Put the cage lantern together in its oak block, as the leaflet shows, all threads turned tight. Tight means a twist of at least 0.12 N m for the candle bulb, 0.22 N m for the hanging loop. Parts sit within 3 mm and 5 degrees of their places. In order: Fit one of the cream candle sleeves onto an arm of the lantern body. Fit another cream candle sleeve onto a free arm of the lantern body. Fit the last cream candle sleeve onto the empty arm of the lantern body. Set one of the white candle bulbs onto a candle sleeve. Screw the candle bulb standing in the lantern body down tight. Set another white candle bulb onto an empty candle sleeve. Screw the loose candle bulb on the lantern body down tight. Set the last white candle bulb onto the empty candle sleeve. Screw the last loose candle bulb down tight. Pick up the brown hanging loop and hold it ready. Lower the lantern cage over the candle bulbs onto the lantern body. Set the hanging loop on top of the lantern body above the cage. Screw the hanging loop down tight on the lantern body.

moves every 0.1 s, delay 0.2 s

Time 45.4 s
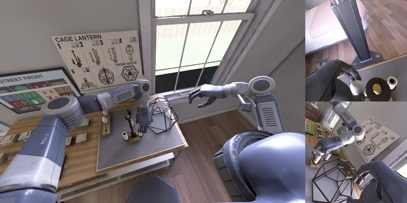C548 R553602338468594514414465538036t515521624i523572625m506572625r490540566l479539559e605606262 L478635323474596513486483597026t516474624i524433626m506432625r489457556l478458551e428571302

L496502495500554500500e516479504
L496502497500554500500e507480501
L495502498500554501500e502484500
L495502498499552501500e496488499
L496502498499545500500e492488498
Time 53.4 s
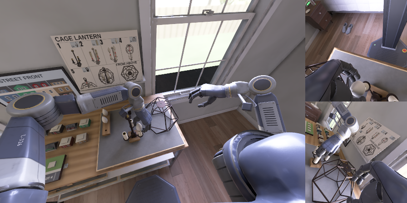C548 R553601338468594514414465538036t515521624i523572625m506572625r490540566l479539559e606606262 L479636324464593491407465513040t515480625i524426625m507426626r490460566l478461559e410564297

L498499502500447500500e482485489
L497499501501447500500t500498500i500502500m500502500
L497499500501453500500t500495500i500505500m500506500e492480493
L497499499500462499500t500495500i500505500
L498499499500477499500t499495500i500505500m500506500
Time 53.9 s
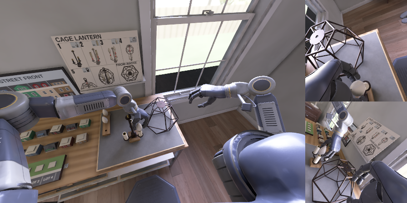C548 R553601338468594514414465538036t515521624i523572625m506572625r490540566l479539559e606606262 L478635324486593466434466433033t516478625i524429625m507429626r490460566l478461559e401556291

Lt500498500i500501500m500502500
L500500499500508501500t501489498i499504499m499506498r500500498l501500499e502503502
L501500498500522501500t503480495i499508498m499510496r500500497l501499497
L502500497500536500500t503475492i498511497m499512495e505515505
L502500497499547500500r500500497l501499497
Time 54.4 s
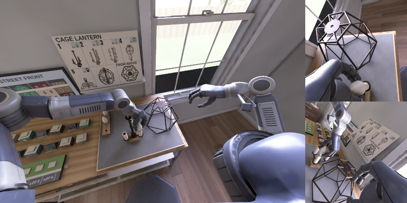C548 R553601338468594514414465538036t515521624i523572625m506572625r490540566l479539559e605606262 L478636324485593467433465434029t516476625i524432625m506432625r490460565l479461558e401556291

L502500496499552500500t500480494m500511496r500500497e516519511
L502500495500553500500t499483495i499509498m500509497l500500498e517513511
L501499495500553500500r500500497l500500498e520509511
L500499495500553500500l500500498e522508511
L500499495500553500500r500499497l500499498e522506510
